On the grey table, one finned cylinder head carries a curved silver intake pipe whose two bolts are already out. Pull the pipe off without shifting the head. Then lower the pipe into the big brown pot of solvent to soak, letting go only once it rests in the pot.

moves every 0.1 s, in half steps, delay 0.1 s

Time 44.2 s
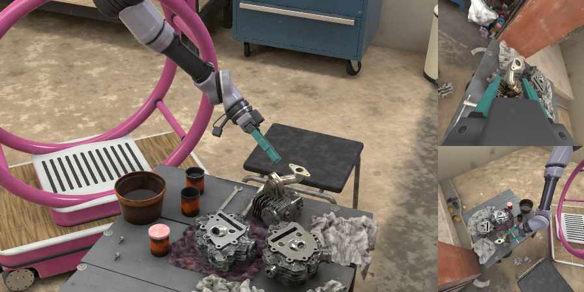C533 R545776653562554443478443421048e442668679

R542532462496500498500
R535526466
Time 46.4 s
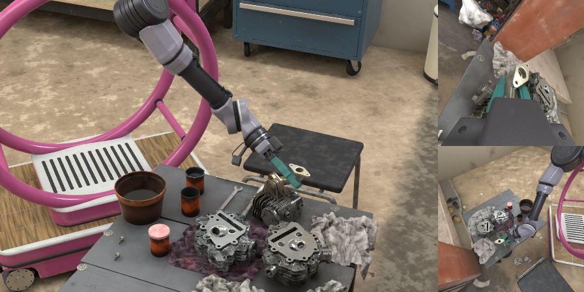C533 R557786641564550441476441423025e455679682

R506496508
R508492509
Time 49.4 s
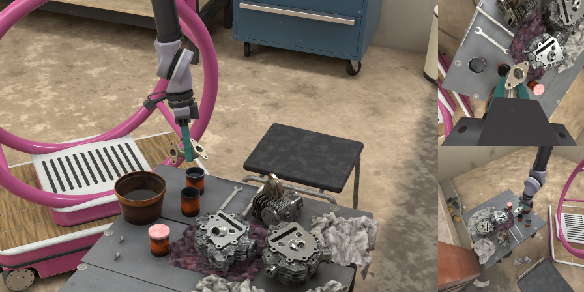C533 R482768645511597480504479402022e463611677

R393530503523500530500
R397530502518500526500
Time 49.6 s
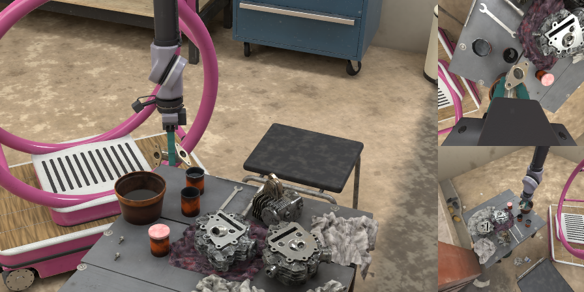C533 R471771646499599489506489401022e471613678

R415528500512500518500
R435522501
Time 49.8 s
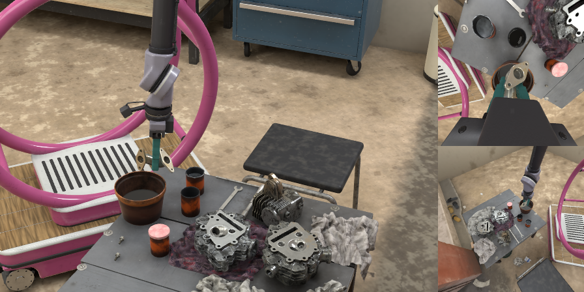C533 R463774646492600495506495400022e475618677

R462512502502498503500
hold
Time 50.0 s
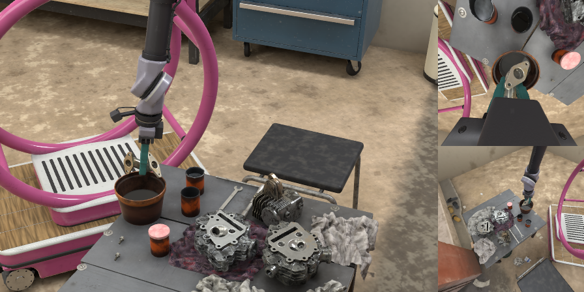C533 R453777646486599499506500400022e474622676

hold
hold
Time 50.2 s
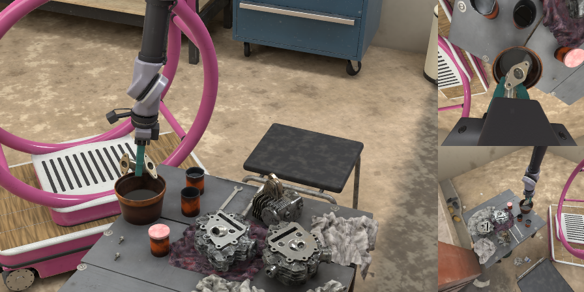C533 R451778646486599499507500400022e473623676

R497524499
R497552499
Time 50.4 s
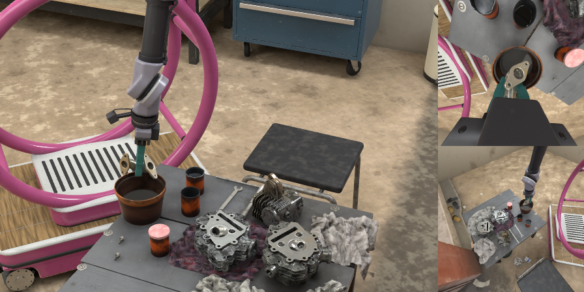C533 R451778646486599499507500400022e473623676

R498572501
R500576500
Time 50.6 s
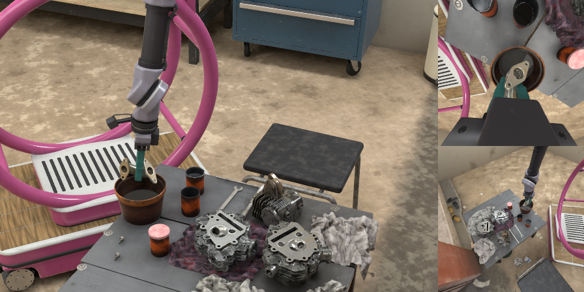C533 R451783646486599500507501400022e473628676

R500572500
R498562501
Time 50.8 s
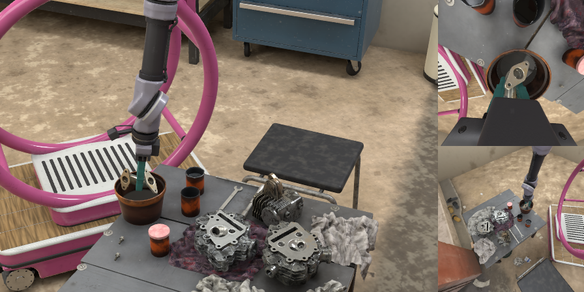C533 R451792646486599500507501400022e473637675

R498550501
R498540501
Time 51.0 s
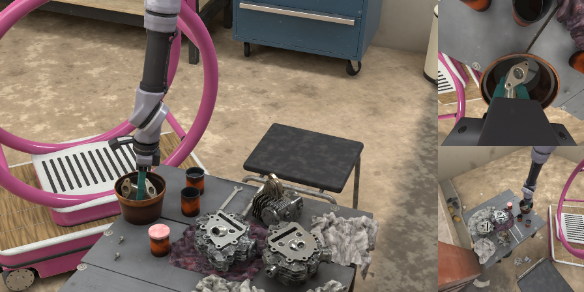C533 R451797646486599500507501400022e472644675

R500530500
R500522500
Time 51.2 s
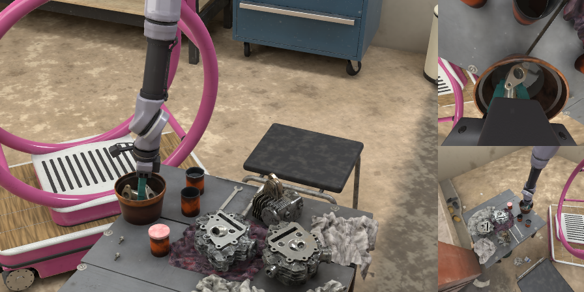C533 R451803646486599499507500400022e472648676

R499516503
R498510501
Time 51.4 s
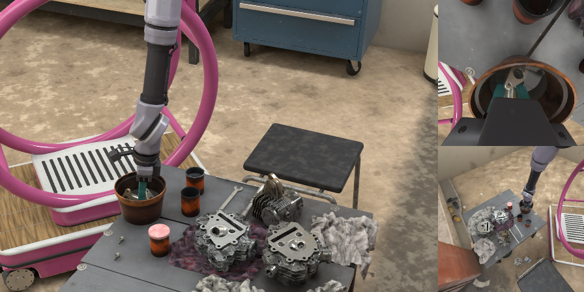C533 R451806646486599499507500400022e472651676

R498506501
hold
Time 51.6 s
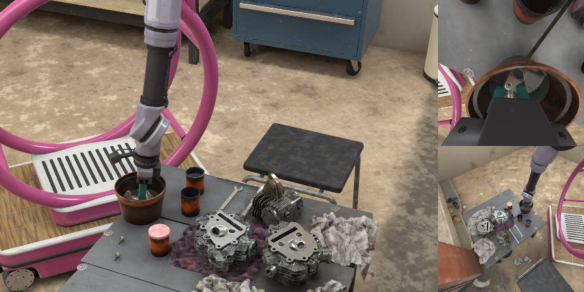C533 R451808646486599499507500400022e471652676

R499502503
hold
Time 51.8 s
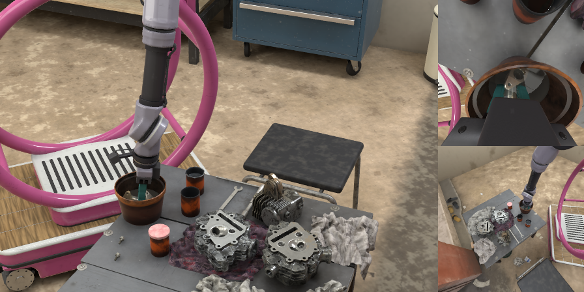C533 R451808646487599499507500400022e470652676

R499502503501500502523
hold
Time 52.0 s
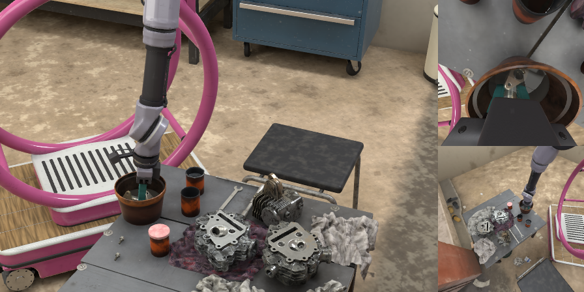C533 R451808646487599499507500400022e471652676

hold
hold
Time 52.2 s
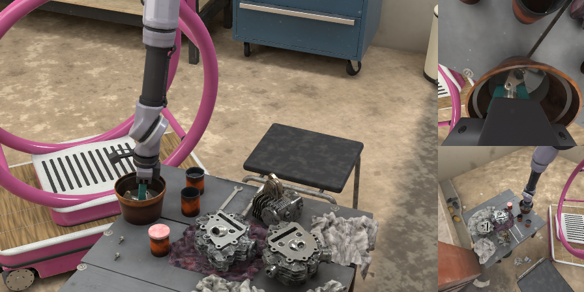C533 R451808646487599499507500400022e471652676

hold
hold
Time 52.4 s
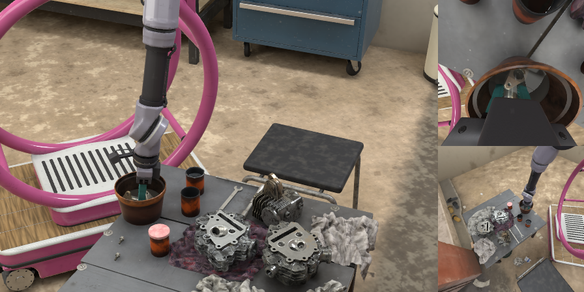C533 R451808646487599499507500400040e471652676

R498496501
R501486502
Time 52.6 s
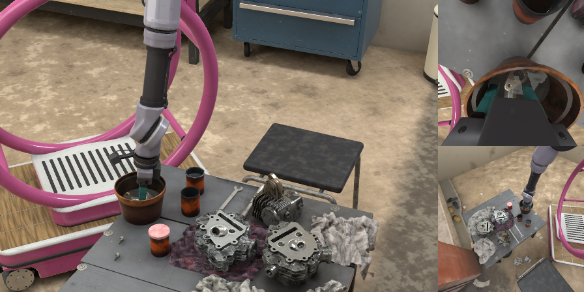C533 R451808646486599499507500400045e471653676

R503470501
R506454501e516458499
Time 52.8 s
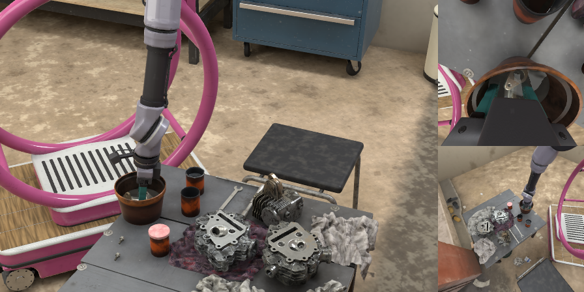C533 R451807646486599499507500400045e472652676

R506440501
R504424502
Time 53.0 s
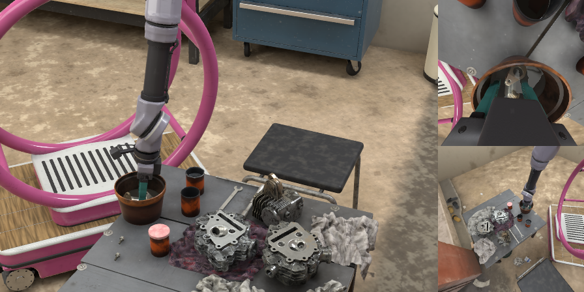C533 R452803646486599499507500400045e473648676

R500410500500502500535
R500404500
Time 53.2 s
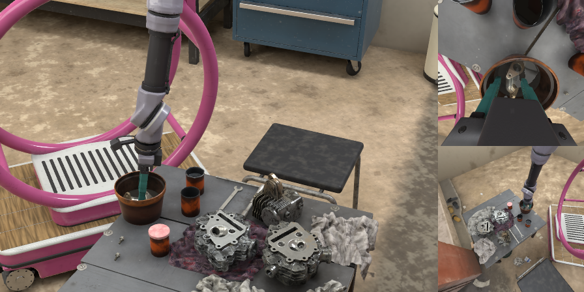C533 R452795646486599499507500400045e474640675

R500408500
R498420501
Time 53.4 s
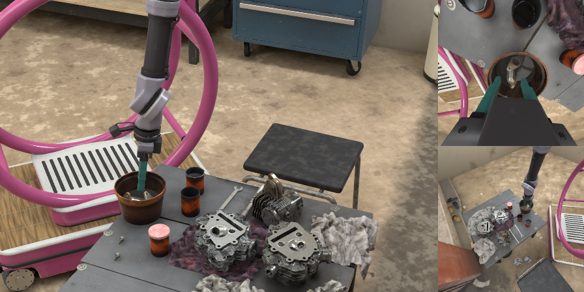C533 R452785646486599499507500400045e474630676

R498436501
R498462501
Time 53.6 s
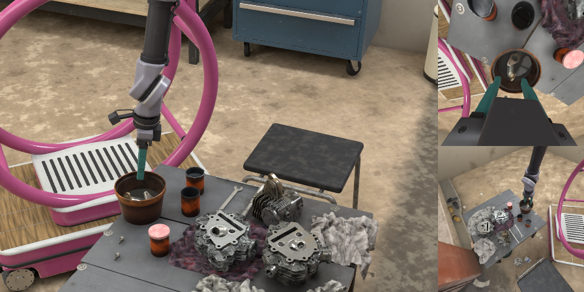C533 R452777646486599499507500400060e474622677

hold
hold
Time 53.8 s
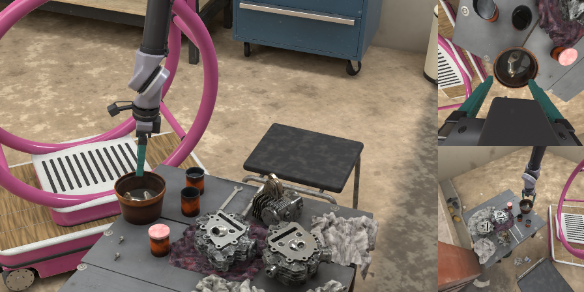C533 R452772646486599499507500400080e474617677

hold
hold
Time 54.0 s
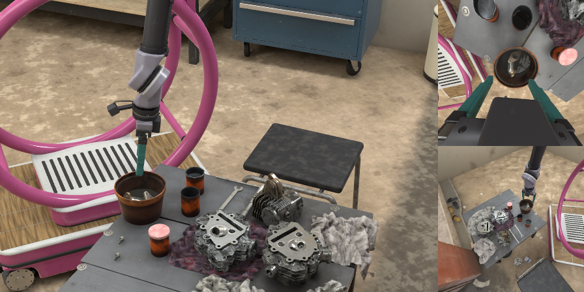C533 R452772646486599499507500400080e474617677

hold
hold
